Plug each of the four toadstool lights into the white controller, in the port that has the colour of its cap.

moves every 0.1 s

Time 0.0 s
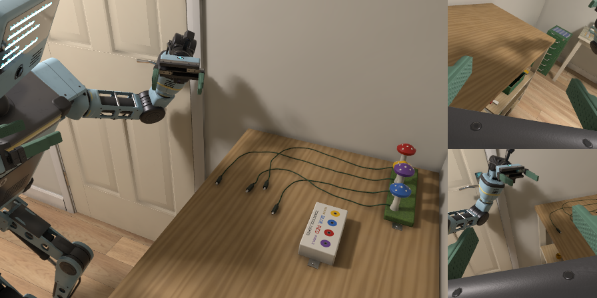C533 R416597406556507583583488445110e345644317 L469612484501520402401489497110e433665562

L500500500500500500460
L492494496502508502460
L479486489506522504460
L471479485508530505463
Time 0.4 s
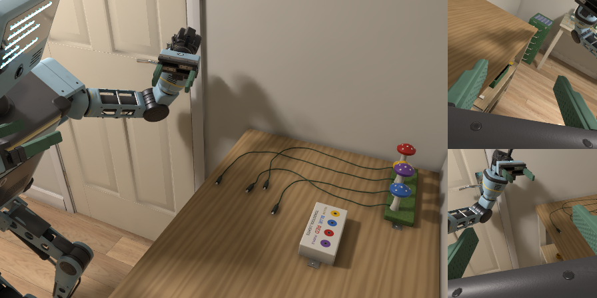C533 R416597406556507583583488445110e345644317 L463608481480525405403485517070e438661558

L470478485509532506500
L477483491507524505500
L489492496503512502500
hold
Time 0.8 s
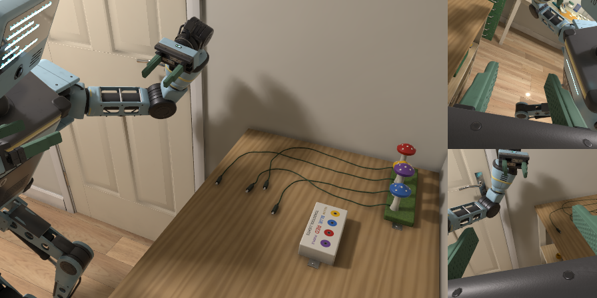C533 R416597406556507583583488445110e346644316 L456602478453530417412478542055e447651546

hold
hold
B501501497
B503502490
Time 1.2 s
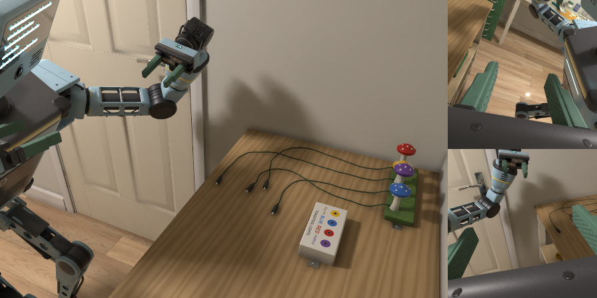C533 R415597405556507582583488445110e345644317 L456602477453530417412478542055e447651546

B505504481
B508506471
B510508461
B513509452
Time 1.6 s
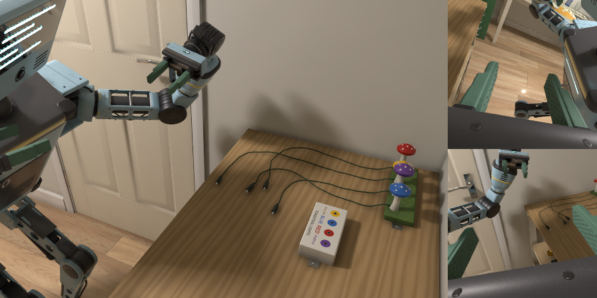C533 R414597399564507577577488437110e337644317 L461602466445530422416478550055e457651537

B515511444
B517512438
B519513432
B520514427
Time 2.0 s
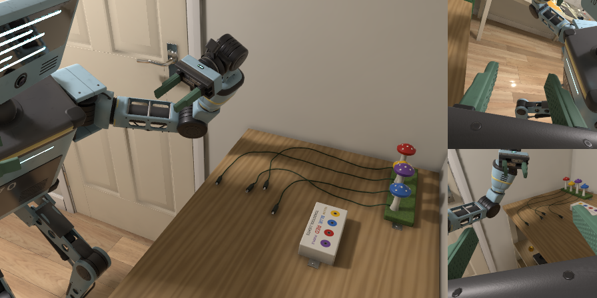C533 R409597385577507563563488424110e318644319 L468602443431530434427478565055e477651514

B521515422
B522515419
B523515418
B523515418
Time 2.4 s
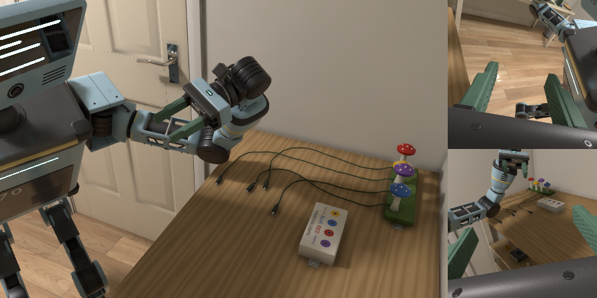C533 R400597372589507545546488412110e295644328 L470602416419530450443478579055e495651480

B522515419
B521515422
B521515425
B520514429
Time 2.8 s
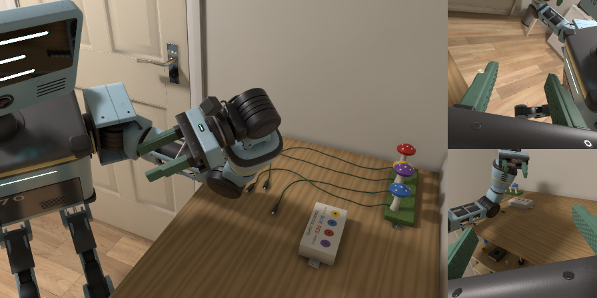C533 R387597360597507523524488404110e275644342 L466602386409530470463478590055e506651442

B518512435
B515511442
B513510449
B511508457
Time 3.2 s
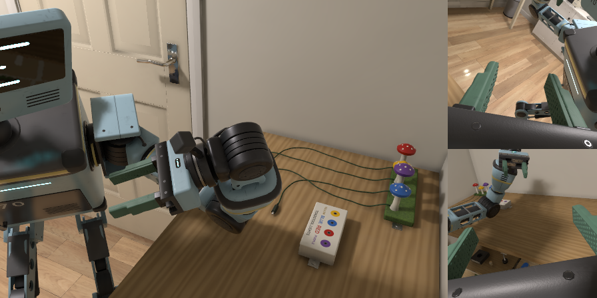C533 R375597353600507504505488401110e263644355 L457602363405530488481478596055e507651413

B509507467
B507505476
B504503486
hold
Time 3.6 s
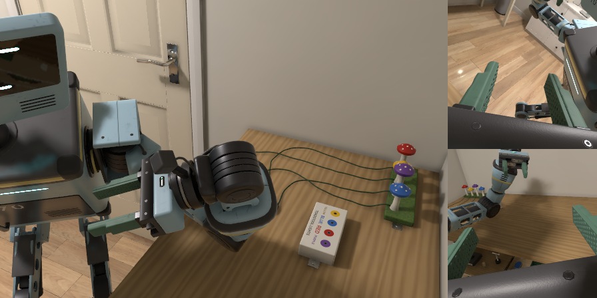C533 R371597351600507498499488401110e258644362 L454602356405530494487478597055e506651400

hold
hold
hold
hold
L505505511497495492500
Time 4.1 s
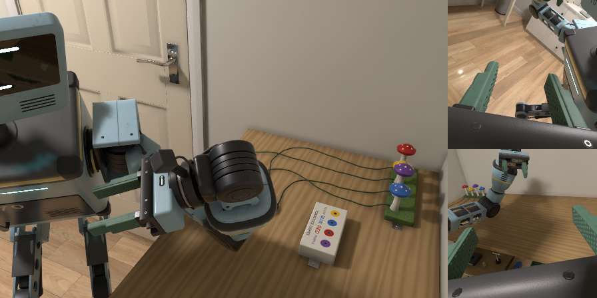C533 R371597351600507498499488401110e258644362 L454602356405530494487478597055e506651401

L510510524495489484500
L516513537492485478500
L519517544491483474500
L522519549492482473500
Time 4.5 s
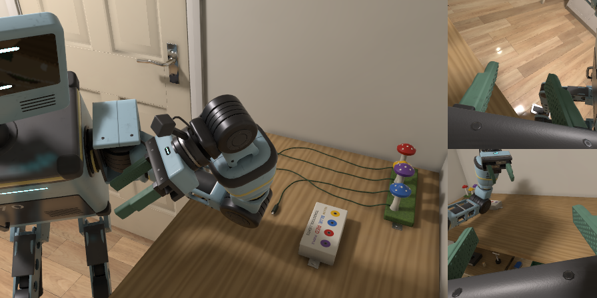C533 R371597351600507498499488401110e258644362 L458607368418551475467492594055e516647417

L524521553494484473500
L523521553497488477500e514490559
L521520551500491481500e507500543
L517518541502494486500
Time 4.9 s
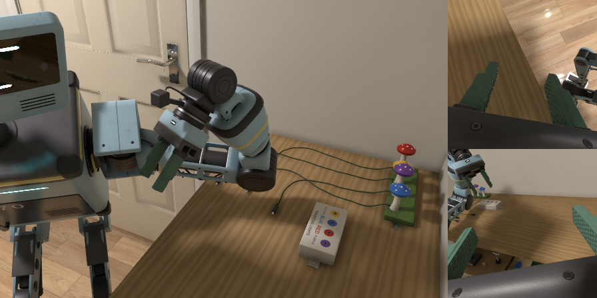C533 R371597351600507498499488401110e258644362 L468617392452575455447516583055e522644441

L513514529503497492500e500508513
L510510523504499495500e500505512
L508509522504499496500e500502516
L508509521504499496500e500500524
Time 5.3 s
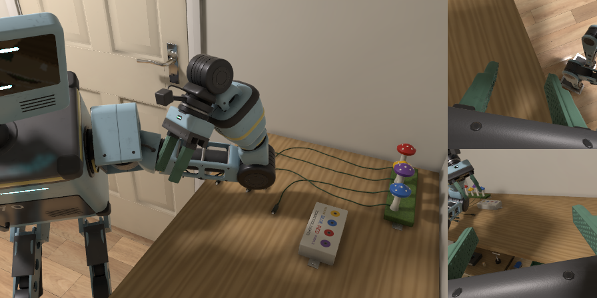C533 R371597351600507498499488401110e258644362 L472622402461581456446518582055e522646447

L507508518504499497500e500500526
L506506515503500498500e499499524
L504505513503500498500e499498522
L504505512503500498500e498497522
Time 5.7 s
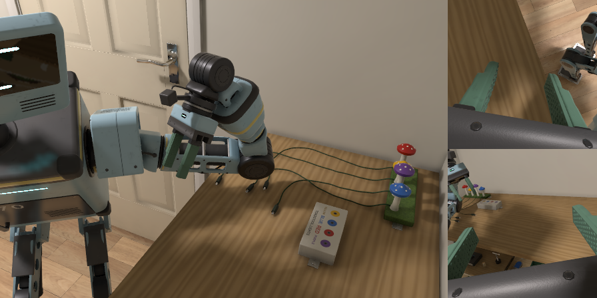C533 R371597351600507498499488401110e258644362 L475625410465585460446516582055e522646458

L505506512502500498500e497499522
L505506512502499499500e496500523
L504505512503499499500e496498521
L504505512503500499500e496499519
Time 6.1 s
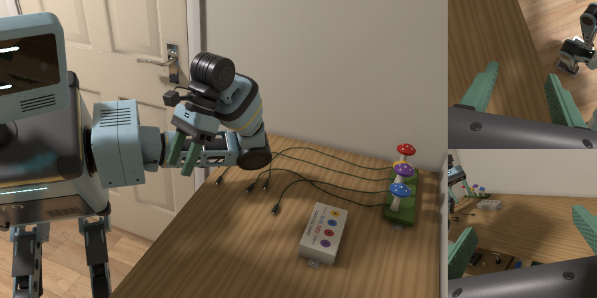C533 R371597351600507498499488401110e258644362 L477627416467587463446514583055e520646467

L505506512503500499500e495500522
L505506513503499499500e494500525
L505506514503499499500e492498526
L505506514503499499500e491498526
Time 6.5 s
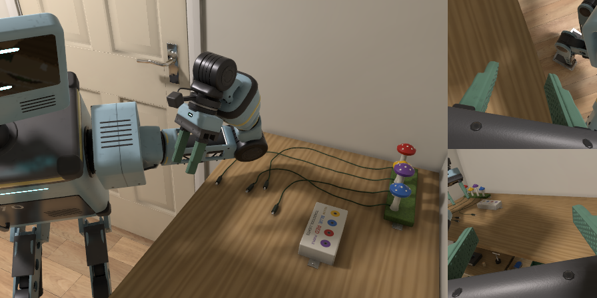C533 R371597351600507498499488401110e258644362 L479630421468589467445512583055e517646477

L506507515503499499500e489498528
L508511521504499500500e482499539
L509514528504498500500e474499547
L510514531505497500500e469497550
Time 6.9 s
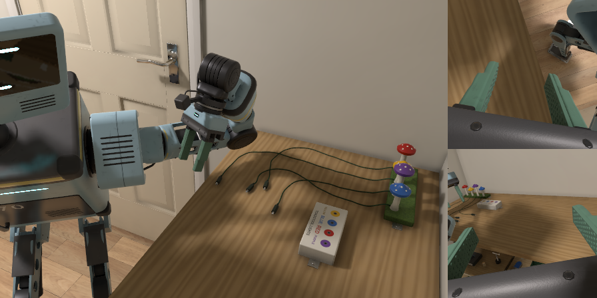C533 R371597351600507498499488401110e258644362 L482634430469590471444507582055e509645493

L513517536504495501500e458499554
L516522543503492503500e441502562
L518525549500488505500e431507558
L520526551496483506500e424510549
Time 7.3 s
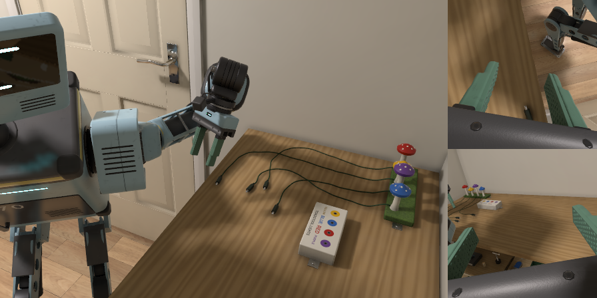C533 R371597351600507498499488401110e258644362 L488643447468590470434502575055e486646517

L522527550493478507500e418505541
L522527549491474508500e419495531
L520523545490474507500e430488520
L518517537491477506500e446484512
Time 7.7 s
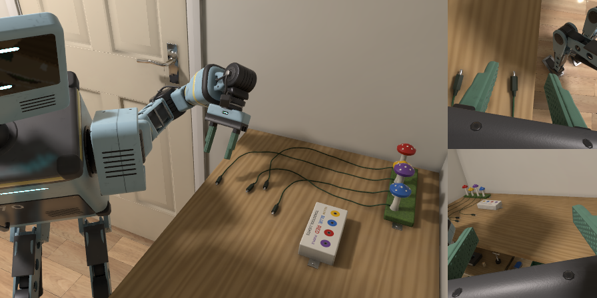C533 R371597351600507498499488401110e258644362 L496653465471582450414501552055e452646530

L513511525494484504500e467485506
L506505511498492502500
hold
hold
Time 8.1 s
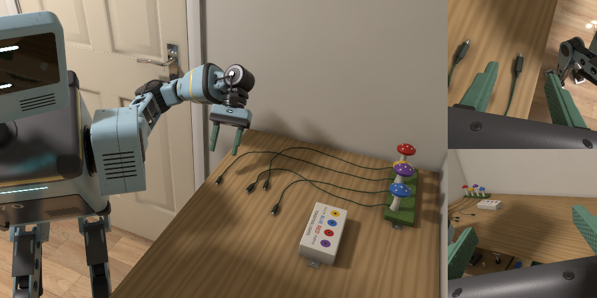C533 R371597351600507498499488401110e258644362 L500657474478576439406500534055e444642531

hold
L498510491500500499471
L495521484
L494526483
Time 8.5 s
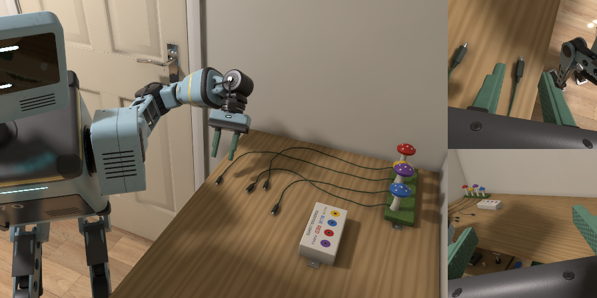C533 R371597351600507498499488401110e258644362 L499661471478577440406500534032e443645531

L496526487500501500500
L498522491
L499517495
L499512498
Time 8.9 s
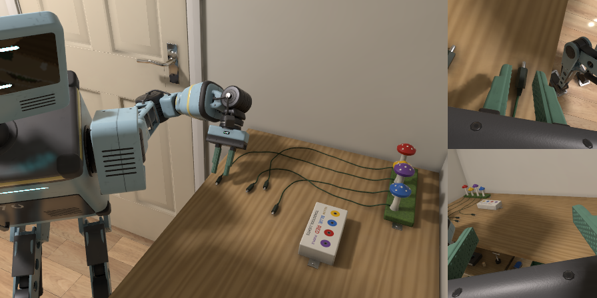C533 R371597351600507498499488401110e258644362 L498670466478577440406500535026e443650530

L499509499
hold
hold
hold
L500501500
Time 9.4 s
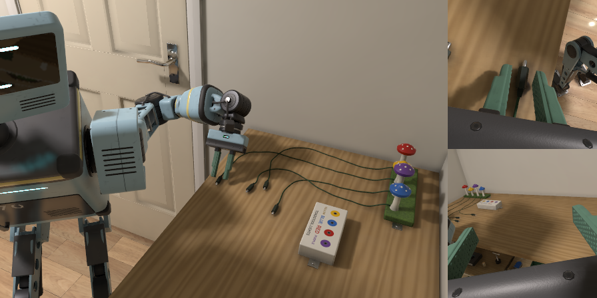C533 R371597351600507498499488401110e258644362 L498673466478577440406501535026e442652530

L500503500
L500504500
L500505500
L500505500
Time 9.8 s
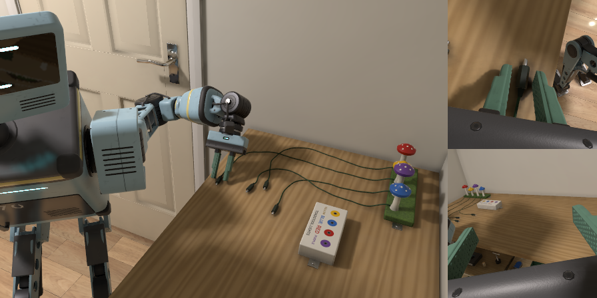C533 R371597351600507498499488401110e258644362 L498674466478577440406500535026e442653530

L500504501
L500500500
hold
L500500500
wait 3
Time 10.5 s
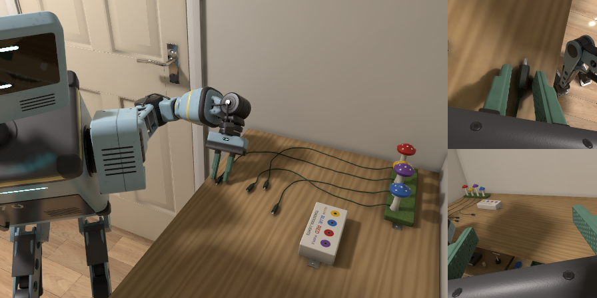C533 R371597351600507498499488401110e258644362 L498675466478577440406500535026e441653530

L500500501500500500474
hold
hold
hold
hold
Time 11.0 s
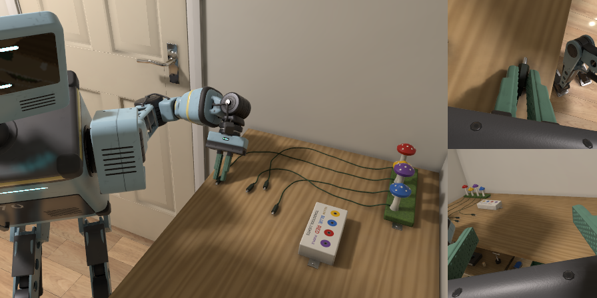C533 R371597351600507498499488401110e258644362 L498675466478577440406500535012e441653530

L502491498501501498500
L506480496503504494500
L514473492506510487500
L524471487509516480500
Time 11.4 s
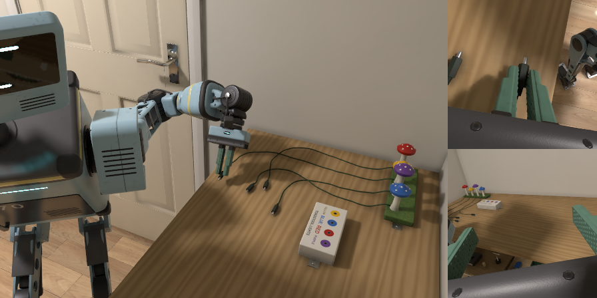C533 R371597351600507498499488401110e258644362 L501668465482581445409508541012e447648530

L532474483511520476500
L535478480511521474500
L538482479511520474500
L539485478511520474500
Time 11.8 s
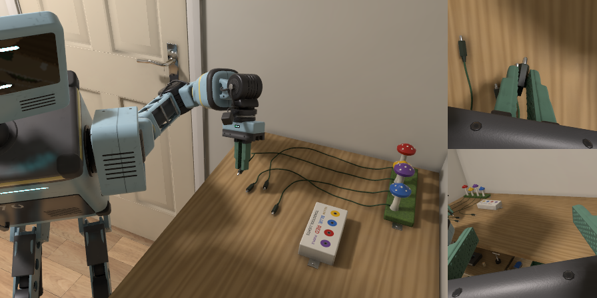C533 R371597351600507498499488401110e258644362 L515658457500593463433528569012e465639527

L541487477511520474500
L542488476511520474500
L542490476511520474500
L542492476511520474500e531503481
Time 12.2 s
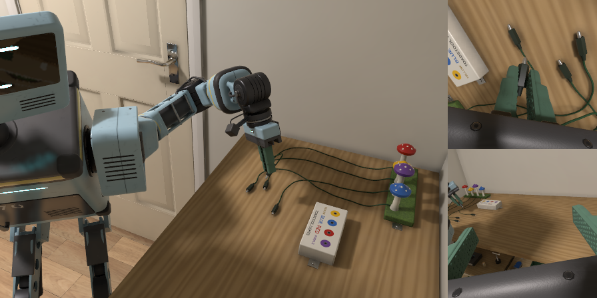C533 R371597351600507498499488401110e258644362 L531653448523594473465534587012e481634521

L542494476511520474500e528508481
L543496475511520474500e524508482
L542498475512520474500e521512483
L542500475511520474500e516511486
